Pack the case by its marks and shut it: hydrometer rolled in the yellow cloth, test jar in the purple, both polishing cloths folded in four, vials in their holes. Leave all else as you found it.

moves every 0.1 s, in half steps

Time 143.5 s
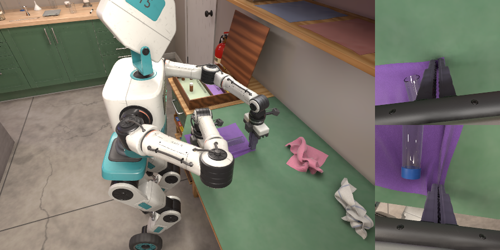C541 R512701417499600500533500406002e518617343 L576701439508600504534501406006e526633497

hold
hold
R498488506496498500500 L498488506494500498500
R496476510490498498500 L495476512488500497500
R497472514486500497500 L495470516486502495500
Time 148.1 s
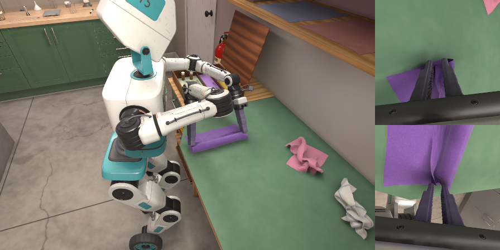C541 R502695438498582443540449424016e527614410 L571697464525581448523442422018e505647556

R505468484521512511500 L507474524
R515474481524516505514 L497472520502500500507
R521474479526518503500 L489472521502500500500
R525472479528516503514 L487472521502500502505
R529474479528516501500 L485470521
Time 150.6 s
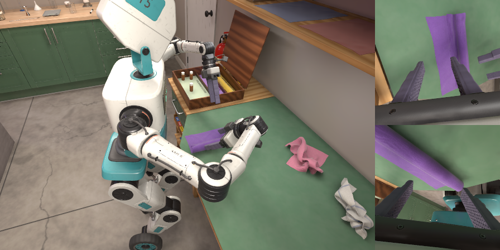C541 R528682435451571550438512422101e516630341 L533669490518588456527453416055e479631578

R520500507513526515507 L461490516502500502500
R522500505513526515500 L461488516502500504500
R522500505513528517507 L461488516504500504504
R522500507511528518500 L459490516
R522500507511526516506 L459490516502500504500
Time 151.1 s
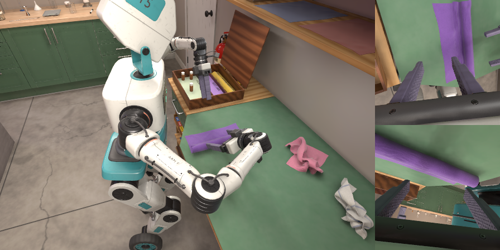C541 R534682437456557570419508442115e512636335 L522666494516590459528456415059e470628582

R522498507513526515500e483514485 L459488516502500504500
R524500505513526515505e481512483 L461488516502500504504
R520500503511524514500 L465490514
R518500503509520512500 L470494511502500502500
R514500503506514508500 L478494509
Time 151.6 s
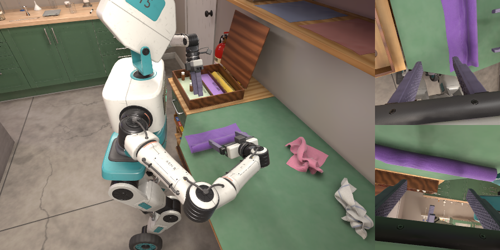C541 R539682438466545583408502461126e507639332 L512664498514590460529457414063e461626584

R510500502504510506500 L486496507
L492498502500502502500
hold
hold
hold
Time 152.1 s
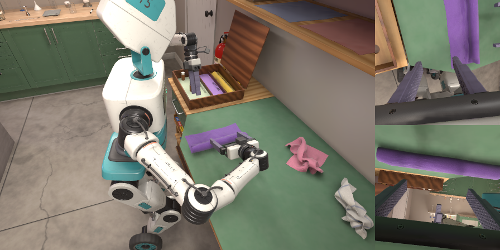C541 R541682438470541586406499467126e506640331 L510663499513591460529458414063e460626584

R496504510502500502500
R493508522504500502500
R491512530508500502500
R488514537508500504500
R488516543508500504500
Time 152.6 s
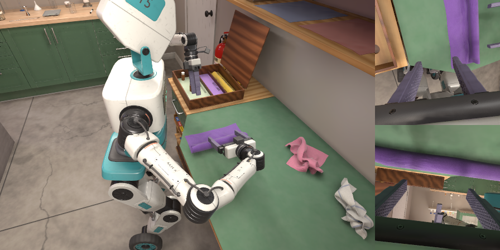C541 R539685444469536588406499467126e508644333 L510663499513591461529458414063e460626584

R486518545510500504500
R486518545510500504500
R486518543510500504500
R490520535508500502500
R493522524506500502500e507514516
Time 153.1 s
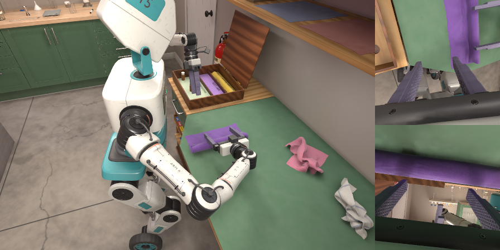C541 R535690456467528590406499466126e510652339 L510663499513591461529458414063e460626584

R495520516e505510512
R498516508502502500500
R498510502
hold
hold
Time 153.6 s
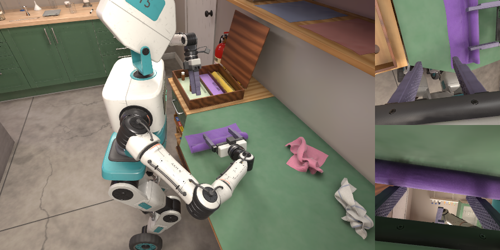C541 R534693458468526591406500467126e510654341 L510663499513591460529458414063e460626584

hold
hold
R500502500
R502502500500500502500
R502504500
hold
hold
R500504498
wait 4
R498506500
hold
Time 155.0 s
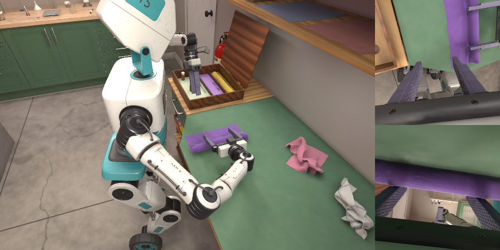C541 R534693458468525591406500467126e510655341 L510663499513591460529458414063e460626584

hold
R500506498
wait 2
R500504494
R503504488
R505502484 L500500500
R507502482
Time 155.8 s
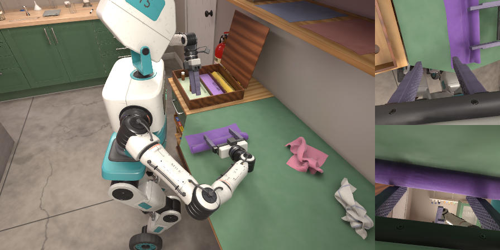C541 R535693456468525591406500467126e510654340 L510663499513591460529458414063e460626584

R507500480
R505500480
R505502482
R507502482
R507502480
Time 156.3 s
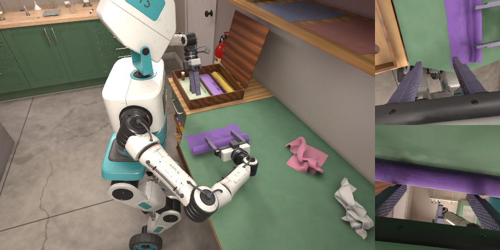C541 R537692451468525591406500467126e508654338 L510663499513591460529458414063e460626584

R507500480
R507500482
R505502482
R505502486
hold
